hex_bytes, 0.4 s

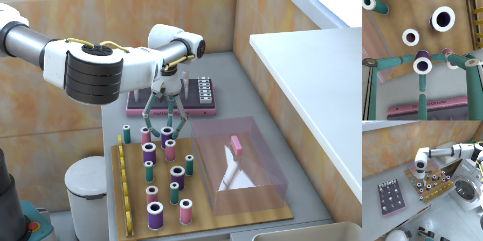R -38 792 1063, 0 100 0, -76 0 65, 42, tips 0 -27 200, 24 14 199, -24 14 199. Base. Camera 1678, 0 58 82, 100 0 0

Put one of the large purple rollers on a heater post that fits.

800800800800800800D6580083E8007C07E07FF8307E87FF800800800
